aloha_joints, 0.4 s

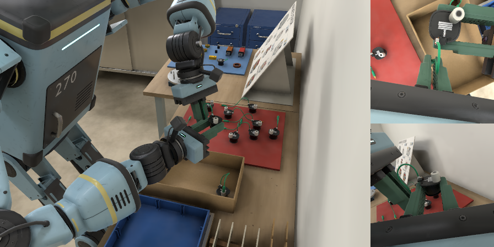R joints 70 45 -74 114 129 7 109, 505 -21 183, 51 86 0, 86 -51 1, 25. L joints 133 19 -117 113 81 -53 60, 466 11 157, 29 -21 -94, -60 -80 -1, 6. Torso joints 441. Base. Camera 644 -654 667, -26 76 -60, 95 30 -4
[2.319, 0.325, -2.039, 1.965, 1.420, -0.927, 1.051, 0.05, 1.230, 0.788, -1.296, 1.993, 2.244, 0.120, 1.897, 0.23, 0.441, 0.000, 0.000, 0.000]

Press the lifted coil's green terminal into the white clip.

[2.467, 0.329, -1.969, 2.085, 1.322, -1.017, 1.416, 0.00, 1.223, 0.786, -1.291, 1.989, 2.241, 0.117, 1.898, 0.01, 0.442, 0.000, 0.000, 0.000]
